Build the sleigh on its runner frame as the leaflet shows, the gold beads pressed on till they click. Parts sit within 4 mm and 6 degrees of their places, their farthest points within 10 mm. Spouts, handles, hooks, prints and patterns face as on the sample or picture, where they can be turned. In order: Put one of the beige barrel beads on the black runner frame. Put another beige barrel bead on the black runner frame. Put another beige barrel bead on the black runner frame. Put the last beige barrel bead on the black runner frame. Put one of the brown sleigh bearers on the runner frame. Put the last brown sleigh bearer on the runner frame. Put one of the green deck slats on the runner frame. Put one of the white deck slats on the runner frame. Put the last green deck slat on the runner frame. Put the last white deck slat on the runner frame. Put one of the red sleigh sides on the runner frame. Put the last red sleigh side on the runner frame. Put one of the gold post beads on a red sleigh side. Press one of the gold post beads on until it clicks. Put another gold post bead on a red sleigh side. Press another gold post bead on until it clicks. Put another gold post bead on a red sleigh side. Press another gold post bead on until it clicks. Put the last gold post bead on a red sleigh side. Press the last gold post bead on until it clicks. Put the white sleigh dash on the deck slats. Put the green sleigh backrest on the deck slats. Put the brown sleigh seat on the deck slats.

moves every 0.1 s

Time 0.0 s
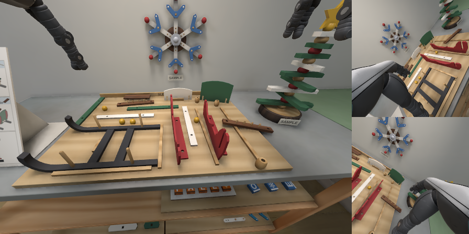C536 R554498306500600500526500596096t515488623i524605624m506606625e594490243 L452510292500600500474500403096t515512623i521394624m504394625e388505277 E515536

hold
hold
Ri501500500
Ri502500500m501500500
Rm502500500
Rm502500500
hold
Ri501500500
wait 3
R500501500 L500501500
Re502498499 Le497498498
Re503495498 Le496496496
R500500500e503494497 L500500500e495495495
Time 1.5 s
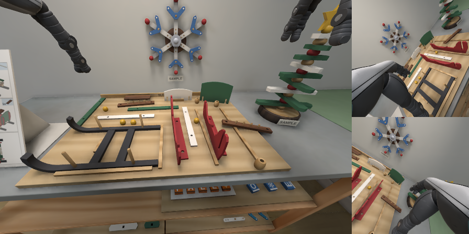C536 R555500307500600500526500597096t515488623i524605624m506606625e595491243 L452512293500600500474500403096t515512623i521394624m504394625e388506278 E515536

Re503494497 Le495495495
Re504492496 Le494494495
Re504490495 L500501500e493492494
R500501500e505490495 Le492491492
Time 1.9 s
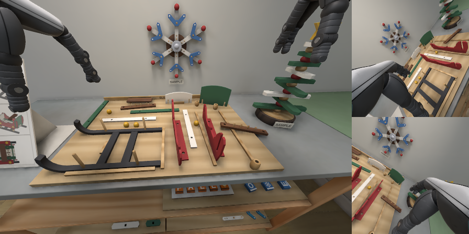C536 R555505310500600500526500596096t515488623i524605624m506606625e597492244 L453517296500600500474500403096t515512623i521394624m504394625e386508278 E515536

Re504490495 Le492491492
Re504489495 Le493491492
Re504489495 Le493490492
Re504488495 Le493489491
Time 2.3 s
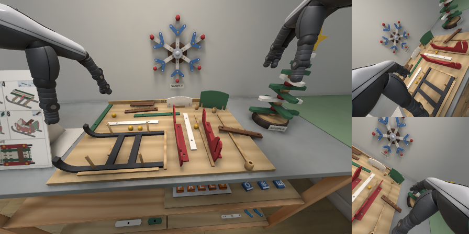C536 R557514315500600500526500596096t515488623i524605624m506606625e600496247 L454526301500600500474500403096t515512623i521394624m504394625e384513279 E515536

Re503488495 Le493489491
Re503488495 Le494489492
R500500500e503488495 Le494488492
Re503487494 Le494487491
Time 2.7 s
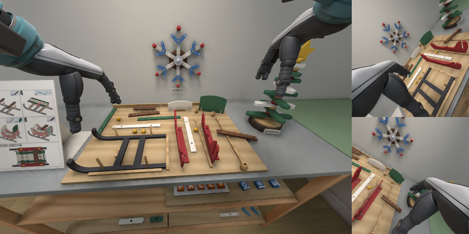C536 R558523319500600500526500597096t515488623i524605624m506606625e603500249 L456535305500600500474500403096t515512623i521394624m504394625e383517280 E515536

Re502487495 L500500499e494488491
Re502488495 Le495488492
R500500500e502488496 Le495488493
Re501487495 Le495487493
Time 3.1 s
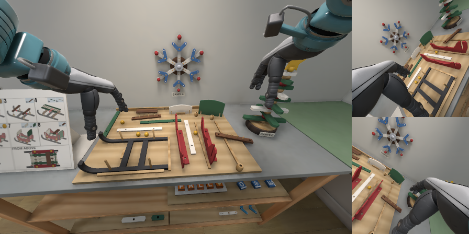C536 R559533324500600500526500596096t515488623i524605624m506606625e605504252 L457544310500600500474500403096t515512623i521394624m504394625e382521282 E515536

Re501487495 Le496487493
R500500500e501488496 Le496487493
Re501490497 L500499500e497489494
Re501492497 Le498492496
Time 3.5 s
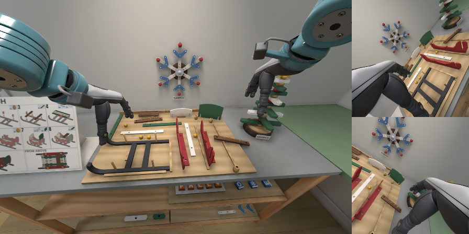C536 R560542328500600500526500597096t515488623i524605624m506606625e606509255 L458554314500600500474500403096t515512623i521394624m504394625e381525283 E515536

R500499500e500494498 Le498494497
Re501496498 L500499500
hold
hold
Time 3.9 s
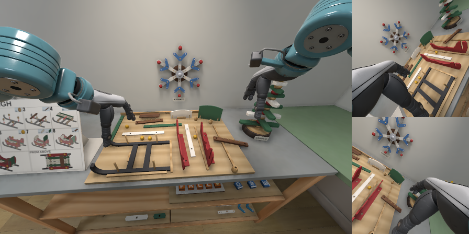C536 R561545329500600500526500597096t515488623i524605624m506606625e607510256 L459557315500600500474500403096t515512623i521394624m504394625e381526284 E515536

hold
hold
hold
hold
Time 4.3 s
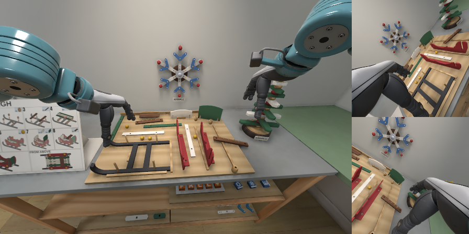C536 R561545329500600500526500597096t515488623i524605624m506606625e607510255 L458557315500600500474500403096t515512623i521394624m504394625e381526284 E515536

R500501498500496500500t500502501i500495501m500498500 L496495508
R501503497500492500500t500507501i500489501m500492500 L493492518
R501509495500489500500t500512501i500486501m500488500 L489501529
R501516495500487500500t500513501i500488500m500488500 L485513537
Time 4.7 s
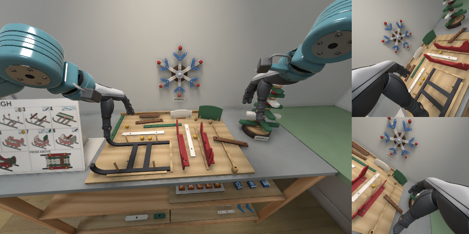C536 R561548328500600500514500599083t515496624i524592626m506596625e609512254 L455556325500600500474500403096t515512623i521394624m504394625e380527283 E515536

R500521495500486500500i500489500m500488500 L484520539
R500523494500487500500i500489500m500488500 L485521536
R501524494500487500500t500503498i500489500m500488500e513513491 L488518529
R501525495500486500500t500508499i500490500m500488500 L491513522
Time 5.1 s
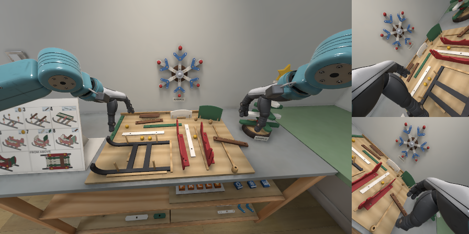C536 R561558326500600500494500600060t515505625i524578626m506581625e615519251 L449565339500600500474499404096t515512623i521394624m504394625e379533283 E515536

R501525494500486500500t500510500i500495500m500494500 L495507512
R501526494500487500500t500511500i500497500m500495500
R500526495500487501500t500503500i500497500
R500526495500487501500t501515498i499490498m500490498 L500499499
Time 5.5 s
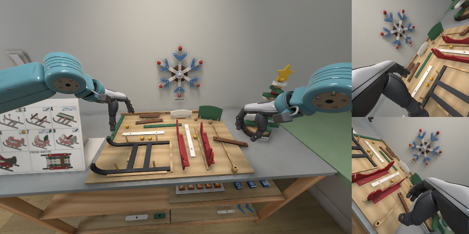C536 R561569323500600500474500596043t515515624i524573626m506574625e619526248 L448566341500600500474500403096t515512623i521394624m504394625e379533283 E515536

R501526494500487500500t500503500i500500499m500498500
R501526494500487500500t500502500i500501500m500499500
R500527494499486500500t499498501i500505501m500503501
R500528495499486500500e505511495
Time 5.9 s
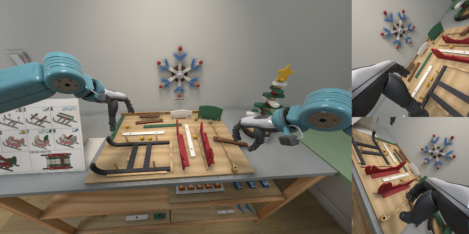C536 R561581321500600500455500589038t515520625i524573625m506572625e622533246 L448566341500600500474500403096t515512623i521394624m504394625e379533283 E515536

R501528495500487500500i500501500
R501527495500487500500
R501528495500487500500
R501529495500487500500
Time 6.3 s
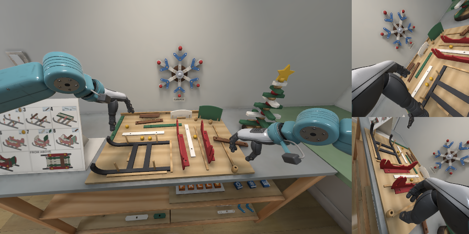C536 R562592319500600500440500580038t515520625i524573625m506573625e623538245 L448566341500600500474500403096t515512623i521394624m504394625e379533283 E515536

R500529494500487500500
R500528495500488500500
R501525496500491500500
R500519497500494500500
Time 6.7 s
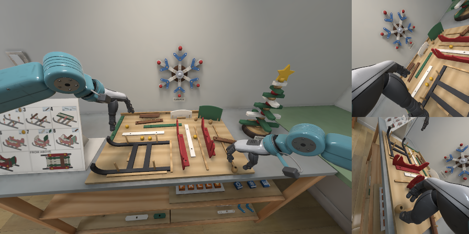C536 R562605316500600500427500568038t515520625i524573625m506573625e623545245 L448566341500600500474500403096t515512623i521394624m504394625e379533283 E515536

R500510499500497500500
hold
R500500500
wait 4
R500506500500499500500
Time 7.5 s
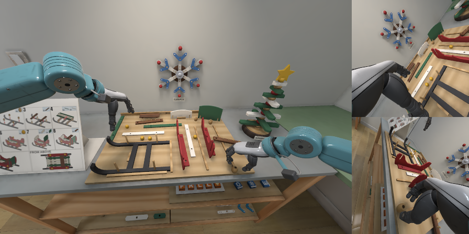C536 R562606316500600500426500567038t515520625i524573625m506573625e623546245 L448566341500600500474500403096t515512623i521394624m504394625e379533283 E515536

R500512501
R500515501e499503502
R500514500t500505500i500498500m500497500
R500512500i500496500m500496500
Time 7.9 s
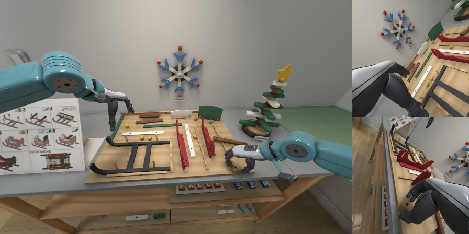C536 R562611317500600500425500566037t515521625i524573625m506572625e623548246 L448566341500600500474500403096t515512623i521394624m504394625e379533283 E515536

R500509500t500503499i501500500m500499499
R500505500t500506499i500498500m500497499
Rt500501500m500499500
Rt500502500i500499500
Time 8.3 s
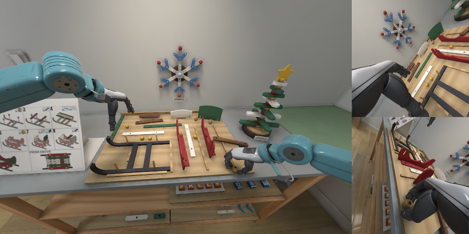C536 R562614317500600500425500566028t515526624i524570625m506569625e622549246 L448566341500600500474500403096t515512623i521394624m504394625e379533283 E515536

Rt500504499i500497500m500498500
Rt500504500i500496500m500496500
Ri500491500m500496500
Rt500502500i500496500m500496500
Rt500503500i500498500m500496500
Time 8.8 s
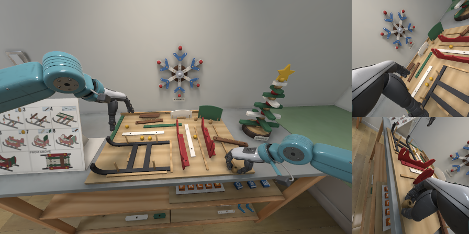C536 R562614317500600500425500566020t515529624i524564626m506564625e622549246 L448566341500600500474500403096t515512623i521394624m504394625e379533283 E515536

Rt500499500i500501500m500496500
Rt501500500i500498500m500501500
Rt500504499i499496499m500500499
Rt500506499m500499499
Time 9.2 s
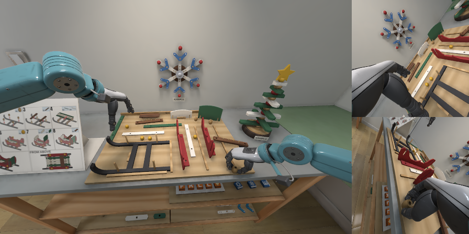C536 R562614317500600500425500566019t515530624i524563626m506563624e622549246 L448566341500600500474500403096t515512623i521394624m504394625e379533283 E515536

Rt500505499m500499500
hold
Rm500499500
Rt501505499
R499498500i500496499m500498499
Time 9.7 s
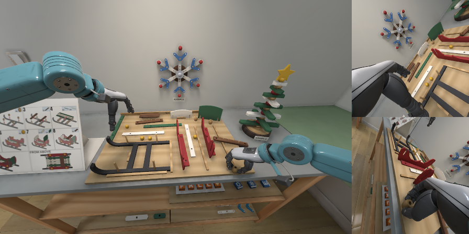C536 R562614317500600500425500566018t515530624i524563625m506562625e622549246 L448566341500600500474500403096t515512623i521394624m504394625e379533283 E515536

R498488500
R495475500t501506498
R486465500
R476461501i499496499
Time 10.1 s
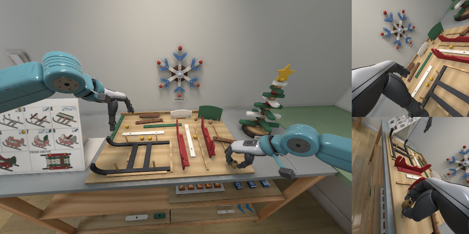C536 R557602317500600500425500566017t515531624i524563625m506562624e622545247 L448566341500600500474500403096t515512623i521394624m504394625e379533283 E515536

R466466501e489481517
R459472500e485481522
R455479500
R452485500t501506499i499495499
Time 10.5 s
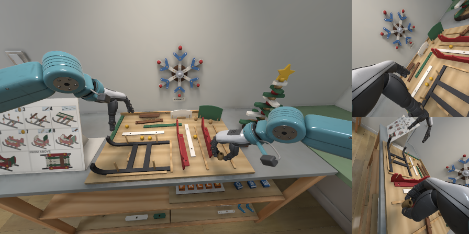C536 R540591317500600500425500566017t515531624i524563625m506562624e616538255 L448565341500600500474500403096t515512623i521394624m504394625e379533283 E515536

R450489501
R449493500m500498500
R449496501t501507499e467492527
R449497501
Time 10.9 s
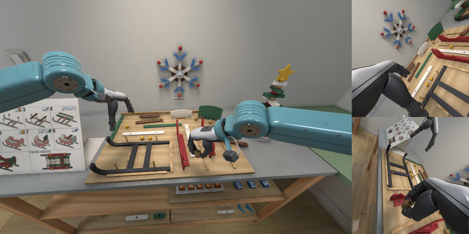C536 R518589317500600500425501566017t515531624i524563626m506562625e603535268 L448566341500600500474500403096t515512623i521394624m504394625e379533283 E515536

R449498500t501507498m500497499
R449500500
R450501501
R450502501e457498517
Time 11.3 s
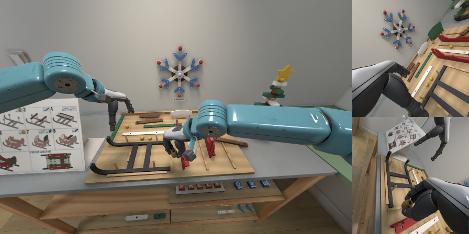C536 R496589318500600499425501566017t515531624i524563626m506561625e586534278 L448566341500600500474500403096t515512623i521394624m504394625e379533283 E515536

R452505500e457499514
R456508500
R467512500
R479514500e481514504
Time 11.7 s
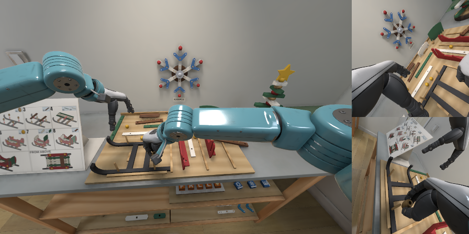C536 R481592318501600500425501566017t515531624i524563626m506561625e569535283 L448566341500600500474500403096t515512623i521394624m504394625e379533283 E515536

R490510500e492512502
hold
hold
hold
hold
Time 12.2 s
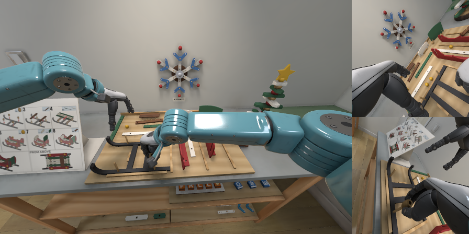C536 R478594318500600500425500566017t515531624i524563626m506561625e567538284 L448566341500600500474500403096t515512623i521394624m504394625e379533283 E515536

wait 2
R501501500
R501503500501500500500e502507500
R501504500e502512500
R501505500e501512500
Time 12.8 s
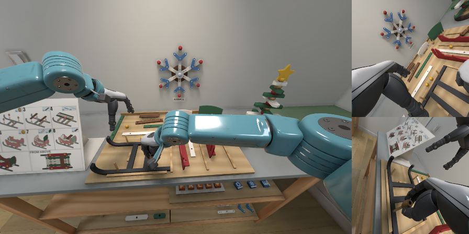C536 R478595318500600501425500566017t515531624i524563626m506561625e567541284 L448566341500600500474500403096t515512623i521394624m504394625e379533283 E515536

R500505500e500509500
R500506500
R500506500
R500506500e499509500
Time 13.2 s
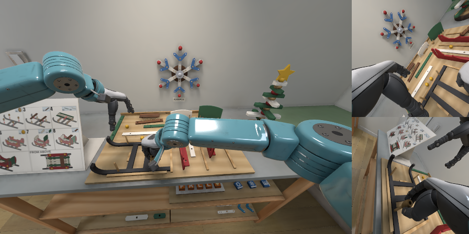C536 R478598318500600501425499566017t515531624i524563626m506561625e567544283 L448566341500600500474500403096t515512623i521394624m504394625e379533283 E515536

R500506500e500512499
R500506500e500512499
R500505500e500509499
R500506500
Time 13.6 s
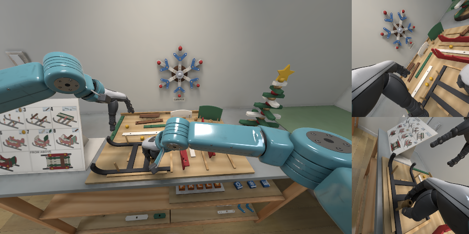C536 R478600318500600501425499566017t515531624i524563626m506561625e567549283 L448566341500600500474500403096t515512623i521394624m504394625e379533283 E515536

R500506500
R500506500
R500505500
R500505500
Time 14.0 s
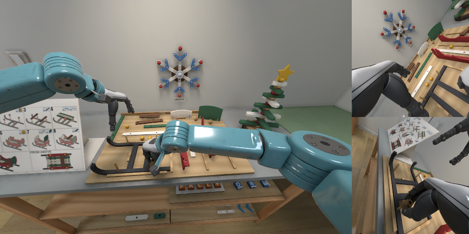C536 R478603318500600501425500566017t515531624i524563626m506561625e567551283 L448566341500600500474500403096t515512623i521394624m504394625e379533283 E515536

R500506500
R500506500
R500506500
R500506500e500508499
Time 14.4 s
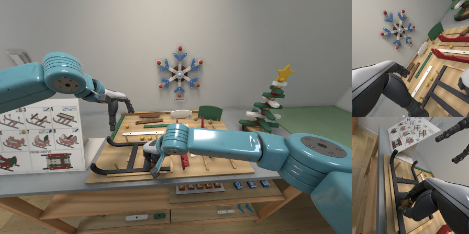C536 R478605318500600501425499566017t515531624i524563626m506561625e567552283 L448566341500600500474500403096t515512623i521394624m504394625e379533283 E515536

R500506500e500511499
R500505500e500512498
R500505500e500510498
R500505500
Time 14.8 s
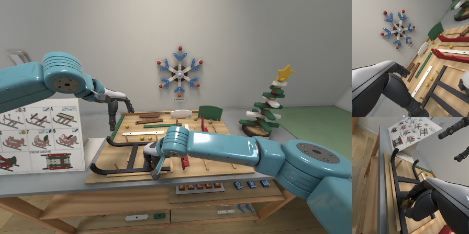C536 R478608318500600501425499566017t515531624i524563626m506561625e567557282 L448566341500600500474500403096t515512623i521394624m504394625e379533283 E515536

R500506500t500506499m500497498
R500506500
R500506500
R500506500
